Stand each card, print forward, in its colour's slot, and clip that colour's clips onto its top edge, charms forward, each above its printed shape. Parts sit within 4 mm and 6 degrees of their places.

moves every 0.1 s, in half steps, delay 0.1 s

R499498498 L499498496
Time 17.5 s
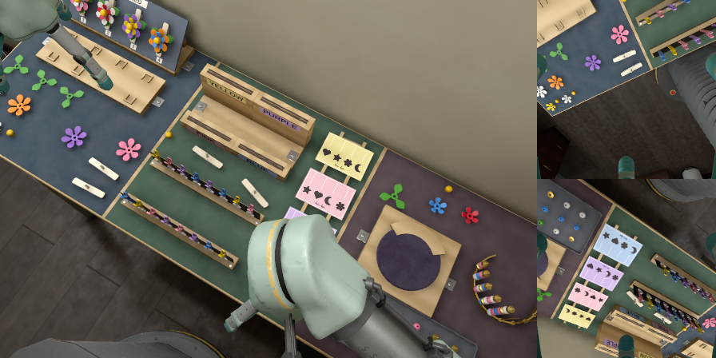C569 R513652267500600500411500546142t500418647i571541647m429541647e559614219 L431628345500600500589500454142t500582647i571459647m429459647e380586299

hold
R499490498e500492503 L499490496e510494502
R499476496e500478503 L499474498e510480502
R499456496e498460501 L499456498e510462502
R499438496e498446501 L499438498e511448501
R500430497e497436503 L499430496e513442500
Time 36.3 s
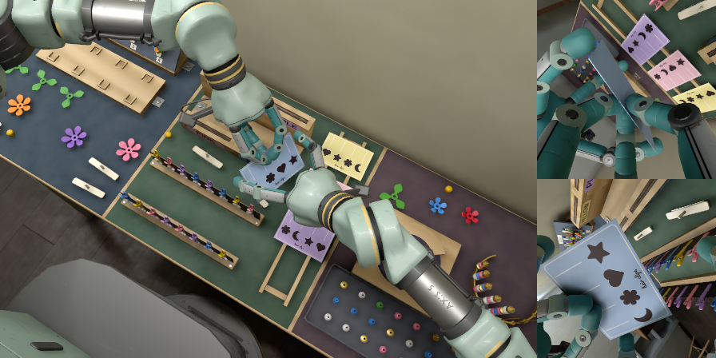C569 R513671318451564559454538420135t500424647i565537647m434538646e584632226 L508662325540580455447560560000t500507647i506495646m494495646e414613346

R530478455475528497500 L497496500504504499500
R522494464471534496500 L498498504507510499500
R514506476469536497500e499474518 L498498510513522500500
R509514482469538497500e496480529 L497500515518532501500
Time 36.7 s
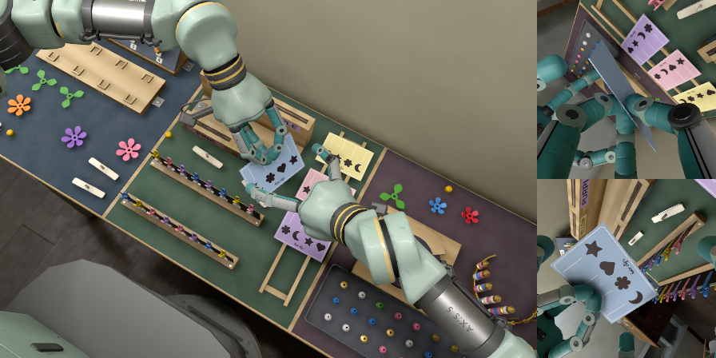C569 R519667311457569558446532422135t500424647i565537647m434538646e586626221 L508662325540580456448559561000t500507647i506495646m494495646e414613346

R507516484469538497500e493476536 L497500518523538500500
R507518484469538497500e493484536 L497500518526542500500
R509518482468536495500 L498500517526542500500
R509518482468536495500 L498500517525544503500
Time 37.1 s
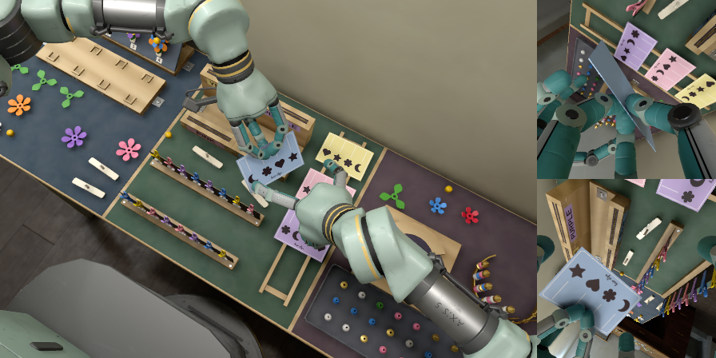C569 R522670308472581551429518432135t500424647i565537647m434538646e585623225 L507663328531586458462551577000t500507647i506495646m494495646e419609345

R509516482468536495500 L497500518525544503500
R507518484469538497500 L497500518525544503500
R509520485469538497500 L497500518526542500500
R507524487469538497500 L497500518526542500500
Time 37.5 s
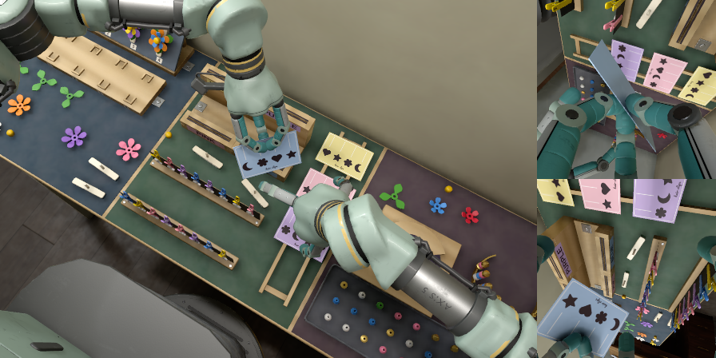C569 R524674305483590540417509445135t500424647i565537647m434538646e583620232 L507664331520591465482539590000t500507647i506495646m494495646e425604344

R509528485469536497500 L495500517526542500500
R507536487469536497500 L495500517527544501500
R507546487469536497500 L495500517527544501500
R506558488468536495500 L498500517525544503500
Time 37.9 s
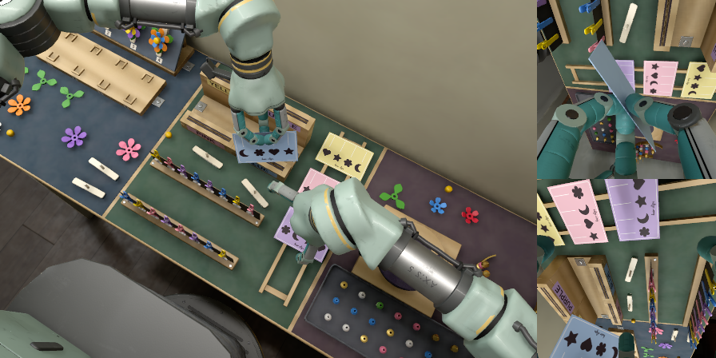C569 R526679302492596526407502463135t500424647i565537647m434538646e581620238 L506664335512596474505525597000t500507647i506495646m494495646e429600342

R504574489468536495500 L497502518524544501500
R502592493471536496500 L497502518524542501500
R502600496475532497500 L495506519526542500500
R499590498480524498500 L495508525526542500500
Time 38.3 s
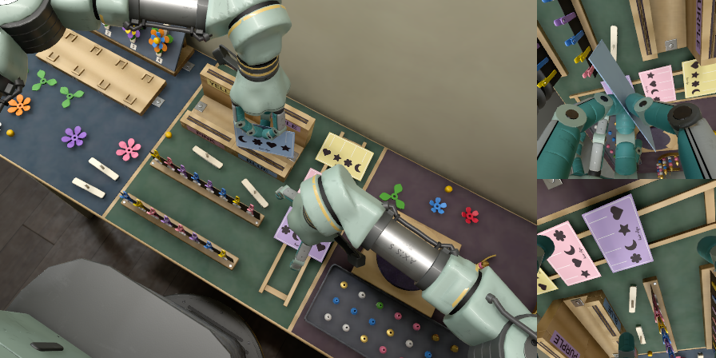C569 R527690300498600510401499483135t500424647i565537647m434538646e577624245 L506665338506599486529512595000t500507647i506495646m494495646e433596340

R499566498486516499500 L493528529521536501500
L494560531514524501500
L495588525
L497604515
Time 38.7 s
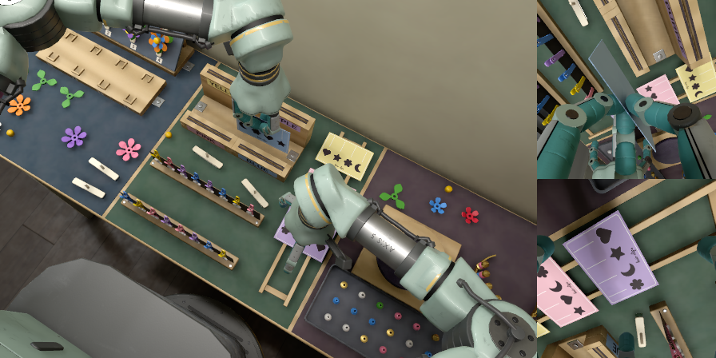C569 R528703300499600500400499495135t500424647i565537647m434538646e573632248 L505669343504600497549501587000t500507647i506495646m494495646e434595340

R499498498 L497598505
L496588498
L497562497
L497534497
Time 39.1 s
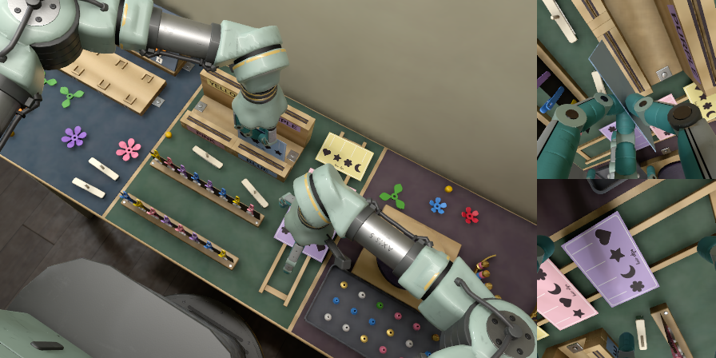C569 R528704300499600500400499495135t500424647i565537647m434538646e573632248 L505686345503600498550500587000t500507647i506495646m494495646e435606341

hold
hold
hold
R499520498 L496502498502500496500
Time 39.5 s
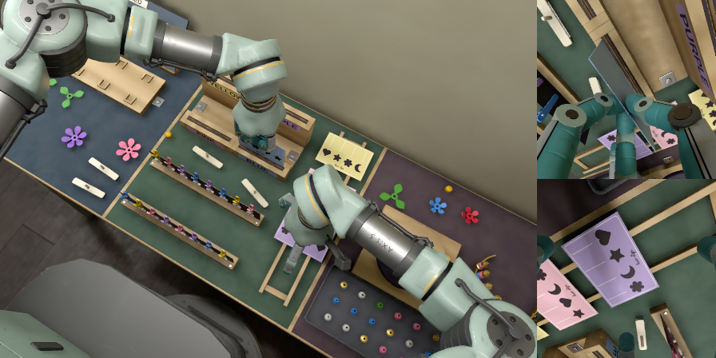C569 R528704300499600500400499495135t500424647i565537647m434538646e573632248 L505690345504600498550500587000t500507647i506495646m494495646e436609341

R499542498 L497508497504498492500
R499562498 L497512497504498492500
R497566500e487536503 L497512497
R500554500 L499512498
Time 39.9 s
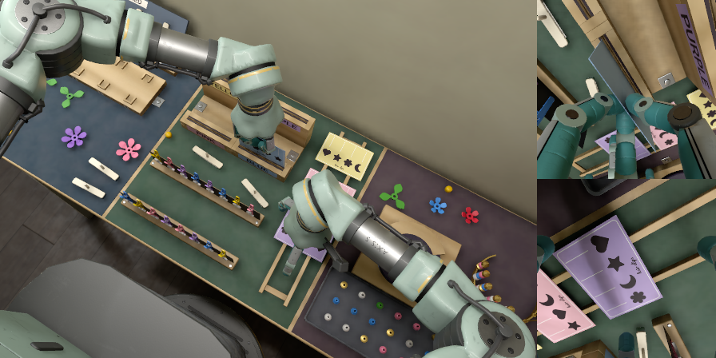C569 R528710300499600500400499495135t500424647i565537647m434538646e573635248 L505692345507600500549497587000t500507647i506495646m494495646e434610341

R499540498 L499512498
R499520498 L499512498
L496508498
L493504501
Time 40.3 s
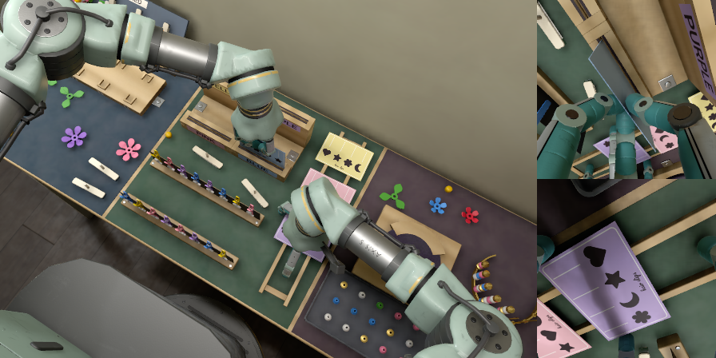C569 R528717300499600500400499495135t500424647i565537647m434538646e571639248 L505694345507600500549496587000t500507647i506495646m494495646e434612341

L490500503
L491500502
L494502499501500502500
L499506498503500503500
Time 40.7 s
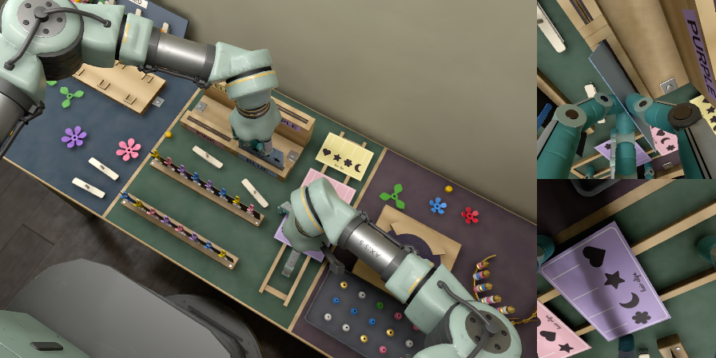C569 R528717300499600500400499495135t500424647i565537647m434538646e571640248 L504695346507600500549496587000t500507647i506495646m494495646e433612342

L502508496505500506500
L503510495505500506500
L503508495
L503508495503500503500
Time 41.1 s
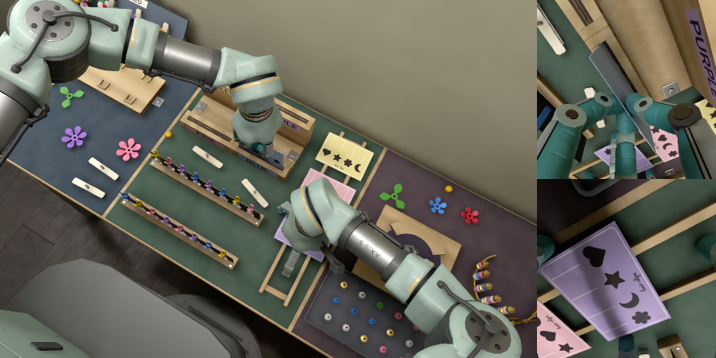C569 R528717300499600500400499495135t500424647i565537647m434538646e571640248 L505697345505600502549496587000t500507647i506495646m494495646e435613341

L502506496
hold
hold
hold
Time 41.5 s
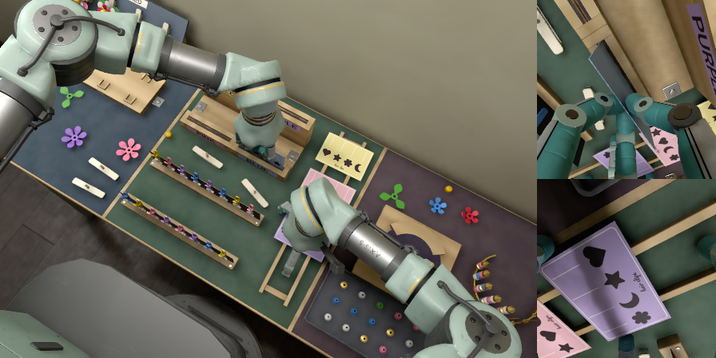C569 R528717300499600500400499495135t500424647i565537647m434538646e571640248 L505698345503600503549496587000t500507647i506495646m494495646e437613340

Rt500506500i496498500m505497500 Lt500493496i493505495m507505495
Lt500498499i498502499m503502499
Rt500505500i496498500m505497500 L499496498t500501500i501500500m499500500
Rt500499500i499500500m502499501 Lt500502500i502499500m498499500
Rt500502501i496497501m506496502 Lt500503500i503498500m497498500
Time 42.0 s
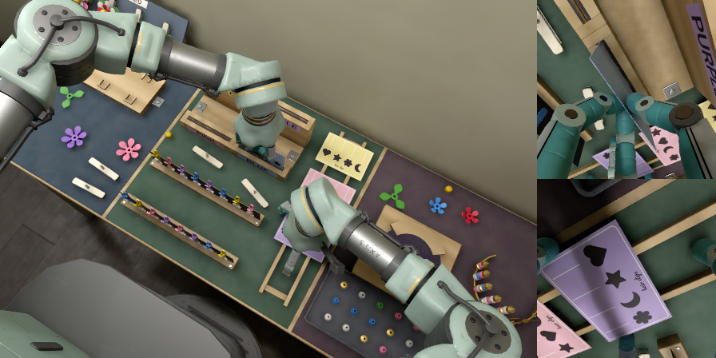C569 R528717300499600500400499495127t500428646i561535647m438536646e571639248 L505698345503600503549496587001t500509647i507495647m494495646e437613340

Lt500504500i504498500m496498500
Rt500505501i495497501m506495501 Lt500512499i510495500m489494500
Rt500505501 Lt500519499i517491500m483491500
Lt500517500i516491500m484492501
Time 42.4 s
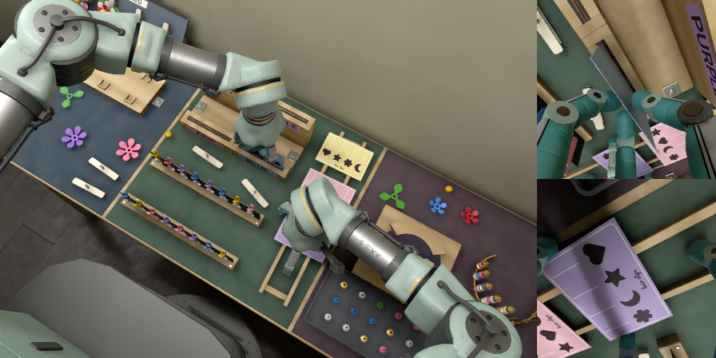C569 R528717300499600500400499495123t500427647i558533647m440536647e571639248 L505698345503600503549496587016t500517647i513492646m487491646e438613340

Ri498499500m504495501
Rm503494501 Li506497500
R499500498502500499500
hold
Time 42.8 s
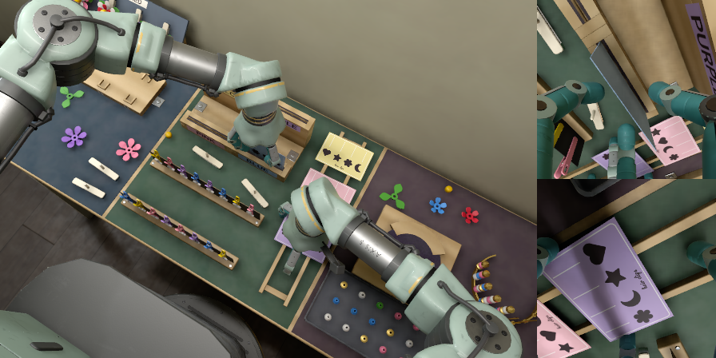C569 R528717300499600500400499495123t500428647i557533647m440536646e571639248 L505698345503600503549496587046t500531647i527484647m473485647e438613340

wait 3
L497494497
L497472497
Ri500499501m504494501 L497444497498498501500
L498424494493488501500
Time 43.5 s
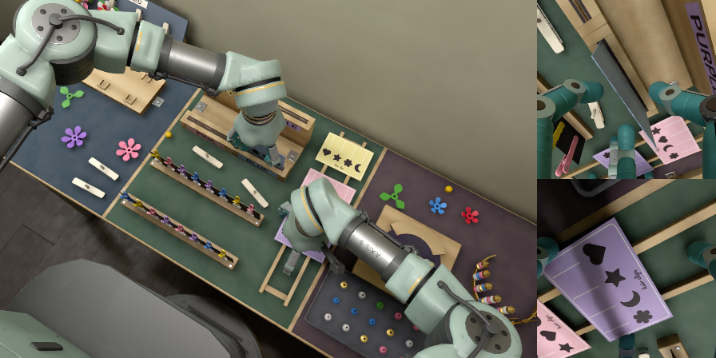C569 R528717300499600500400499495123t500428647i557533647m440535646e571639248 L505696345503600503549496587047t500531647i528484647m473485647e437613340

R499496498 L497420490484476500500
R499480498 L496428485479466499500
R499458498504496499500 L495438484476460499500
R499424498510488500500i498499500 L493446482475458497500
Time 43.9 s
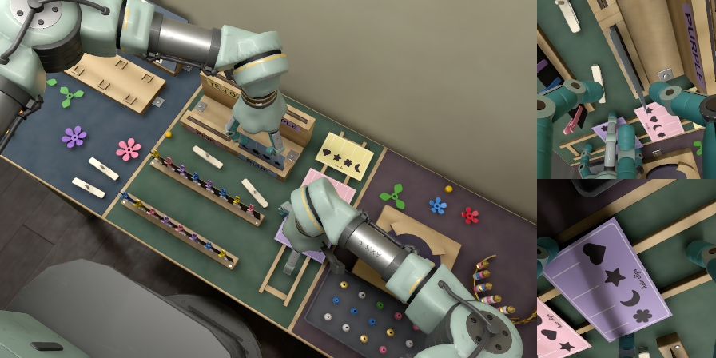C569 R528716300500600500400500495123t500427647i557532648m440535646e571639248 L505684343504600495537503593047t500531647i528484647m473485647e435606341

R497396497517480502500 L493450482475456497500
R496378498523474502500 L493452482475456497500
R494376499528468503500 L495452481473456499500
R491392505530464502500 L495452481473456499500
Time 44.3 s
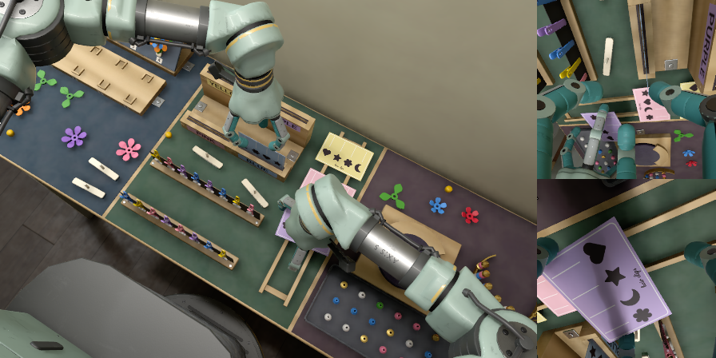C569 R528703300498600507401500486121t500427647i556532648m440535646e575631245 L505677341507598484517515597047t500531647i528484647m473485647e431605342

R488412510531462503500 L493452482473456499500
R484432515531462503500 L495452481473456499500
R482446519531464503500 L492452481473456499500
R481458521531464503500 L494452479473456499500
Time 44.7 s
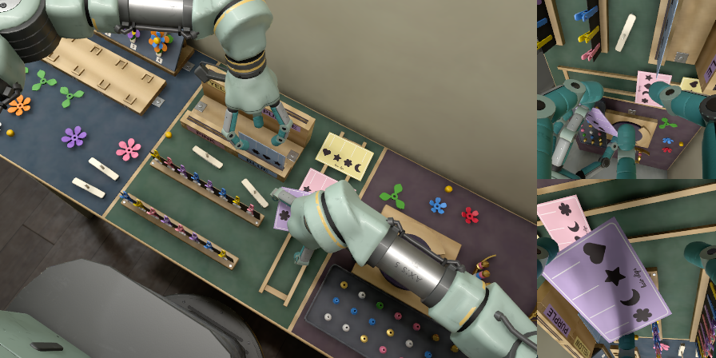C569 R526687302493597524406502466121t500427647i556532648m440535646e580624239 L505670338514595472492529595047t500531647i528484647m473485647e427604343

R479466522531462503500 L492452481476456499500
R479472522531462503500 L494454479476458499500
R479474522531462503500 L492452481475458497500
R480478524531464503500 L494454479473458499500
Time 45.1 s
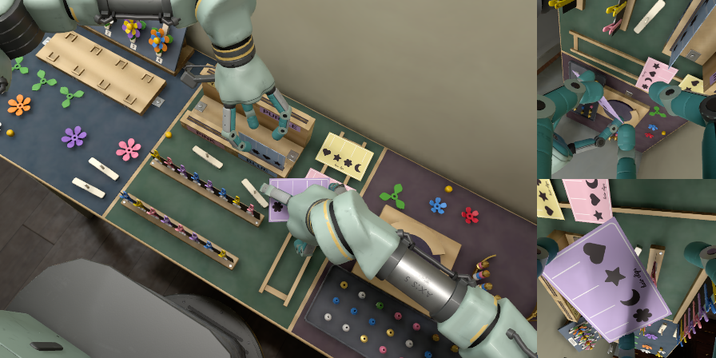C569 R522680307484590539416509446121t500427647i556532648m440535646e582624235 L504661334524589462467544584047t500531647i528484647m473485647e421605345

R479478525531464503500e506510479 L493454482475458497500
R479480525531462503500 L495460484479464499500
R479480525531462503500 L494468487483472498500
R479480525534462504500 L495480491489482499500
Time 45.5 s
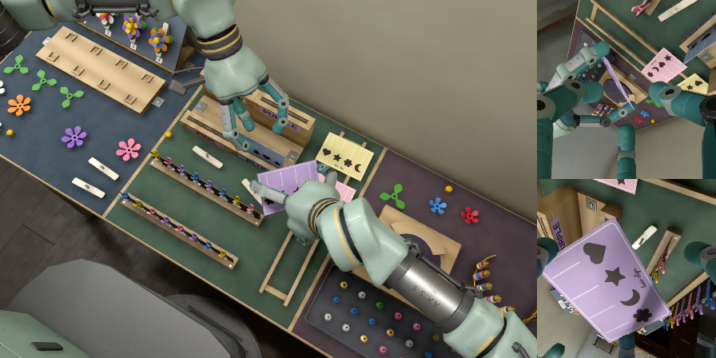C569 R519677311473582550429518432121t500427647i556532648m440535646e583626231 L504654331534584457451555568047t500531647i528484647m473485647e414606346

R479480525534464504500
R479480525532464505500
R480480524529464504500
R484484521525468503500
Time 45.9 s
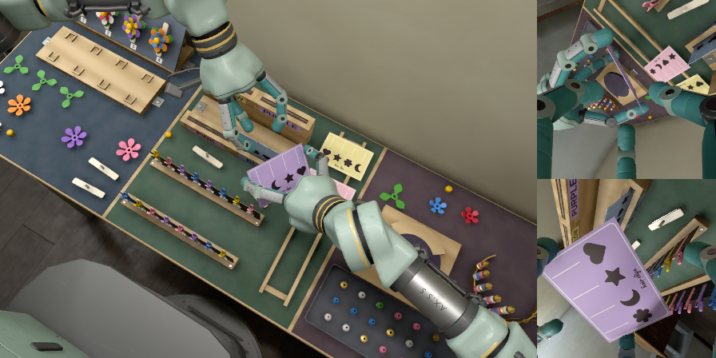C569 R515674315461573556442528423121t500427647i556532648m440535646e583629228 L504652330537582456447557562047t500531647i528484647m473485647e412606346

R485486517520476502500
R490490510513486500500
hold
R496496498503498500500
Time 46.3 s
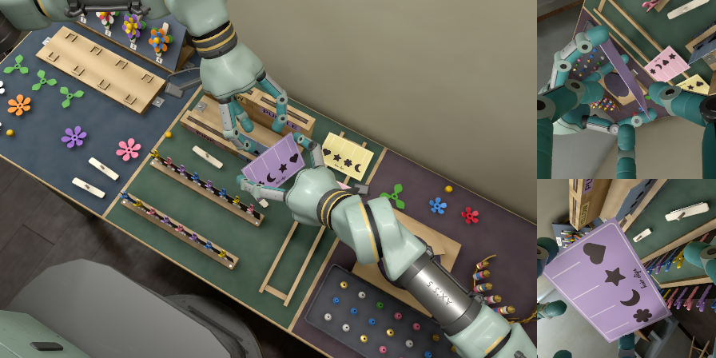C569 R513671319451565558455538419121t500427647i556532648m440535646e583630228 L504652330537582456447558562047t500531647i528484647m473485647e412606346

hold
R497498497
hold
L501504494t500494500i496503500m505503500
L506516488499498498500
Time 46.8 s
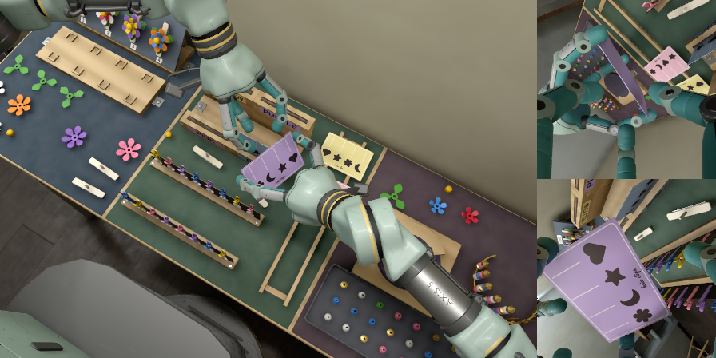C569 R513671319451564558455538419121t500427647i556532648m440535646e583631227 L504652330537582456447558563047t500531647i528484647m473485647e412606346

L512530480497496497500t500494500i496502500m505503500
L517540473t500494500i496502500m505503500
L519542472497496497500t500494500i496502500m505503500
L517538473t500494500i496502500m505503500
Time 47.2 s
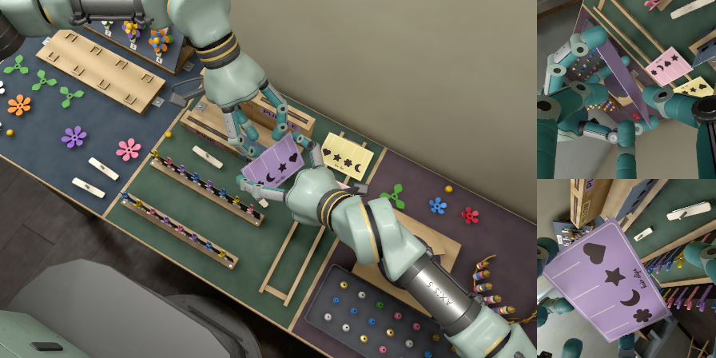C569 R513671319451564558455538419121t500427647i556532648m440535646e583631227 L505656328539581456447559561034t500524647i523487647m479488647e412610346

L512528480t500494500i496502500m505503500
Lt500494500i496502500m505503500
L501504494t500494500i496503500m505503500
Lt500494500i496503500m506503500
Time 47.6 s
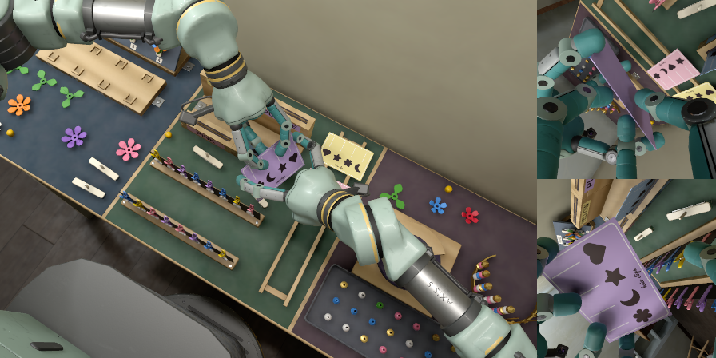C569 R513671319451564558455538419121t500427647i556532648m440535646e583631227 L508662325540580456447560560021t500517647i519489647m484491647e414614346

Lt500494500i496503500m506503500
Lt500494500i495502500m506503499
L499498498t500494500i495502500m506504499
Lt500499499i495502500m506504499
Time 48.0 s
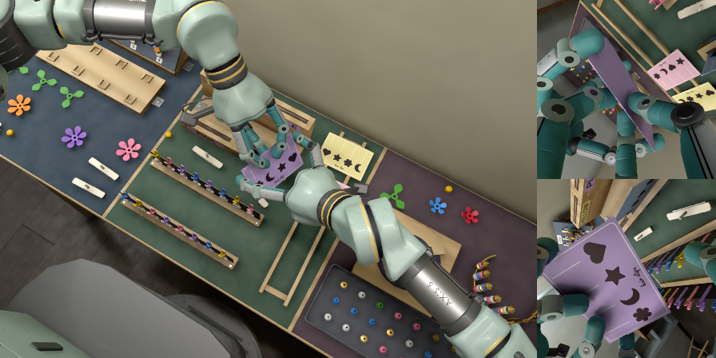C569 R513671319451564558455538419121t500427647i556532648m440535646e583631227 L508662325540580456447560560010t500510647i515492647m490494647e414614346

Lt500500499i495503500m500501499
Li495503500
Li495504499
Li495504500
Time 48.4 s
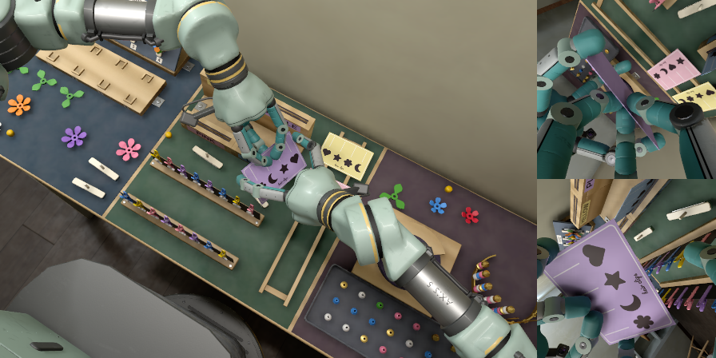C569 R513672319451564558455538419121t500428647i556532648m440534646e583631227 L508662325540580456447560560003t500509647i509494647m493495647e414614346

Lt500496498i497503497m504503498
Lt500493497i493505495m508505496
Rt501503501m502496501 Lt500490495i489507492m512507493
Rt500501500m501499500 Lm510507494
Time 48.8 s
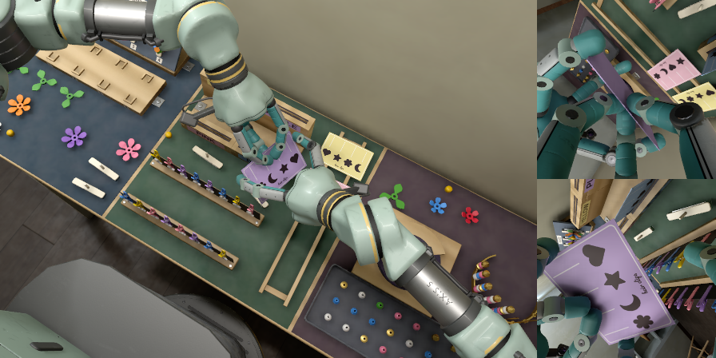C569 R513671319451564558455538419121t500428647i556532648m440534646e583631228 L508662325540580456447560560001t500509647i507495647m493495646e414614346

Rt500499500i501500500m499501500
Rt500498500i502501500m498501500
Rt500497500i504502500m497502500
Rt500496500i505503500m496502500 Lm510506494
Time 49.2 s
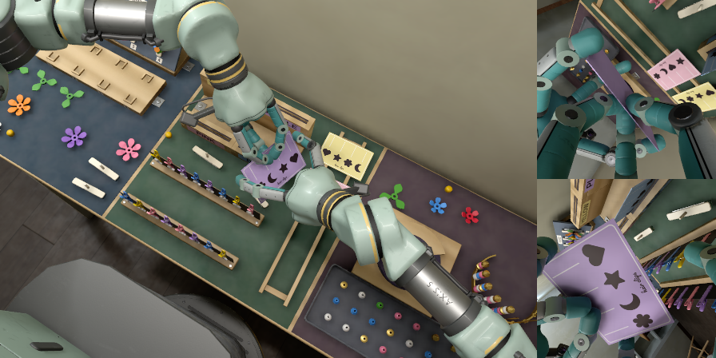C569 R513671319451564558455538419124t500426647i556532648m438536646e583631227 L508662325540580456447560560000t500508646i506495646m494496646e414614346

Rt500498500i507504500
Ri506504499
Rt500501500
Rt500501500
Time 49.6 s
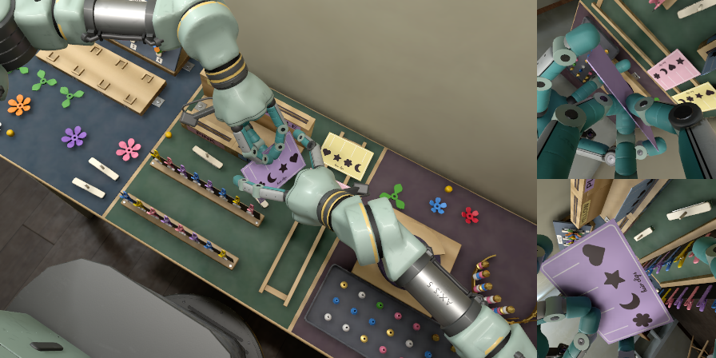C569 R513671319451564558455538419133t500423647i562535648m435538646e583631227 L508662325540580456447560560000t500508646i506495646m494496646e414614346

Rt500501500
Ri501501500
R499494496
R510482484
R523468471497504500500
R538464467489514499500
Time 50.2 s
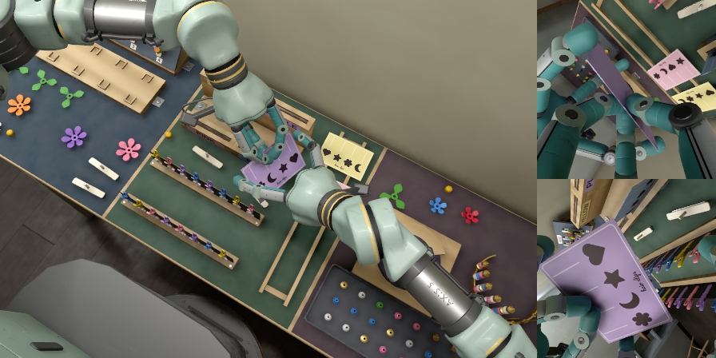C569 R513671318450564558455538419135t500424647i566538647m434538646e583630227 L508662325540580456447560560000t500508646i506495646m494496646e414614346

R544470472480524498500 L499496498500502500500
R541486487473532496500e505462503 L499496506506508501500
R534500501469536497500e499468524 L501496514508516501500
R526512510469536497500e493472539 L505496525516526500500
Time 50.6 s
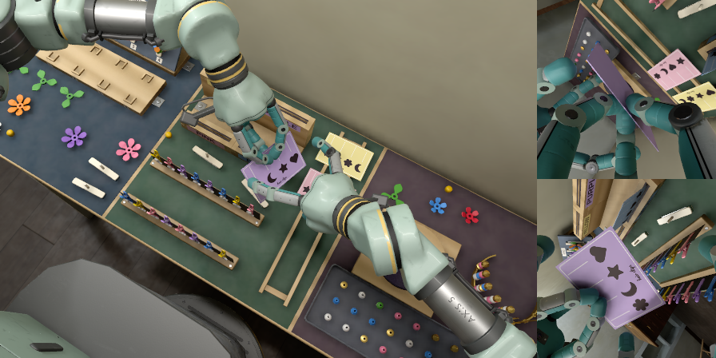C569 R520667314457570558446532422136t500424647i566538647m434538646e586625222 L508662325539581456447559561000t500508646i506495646m494496646e415613346

R526518513469538497500 L506498533520534499500
R525516515469538497500 L508496535523540500500
R526516513469538497500 L509496536526542500500
R524516514469536497500 L509496536526544500500
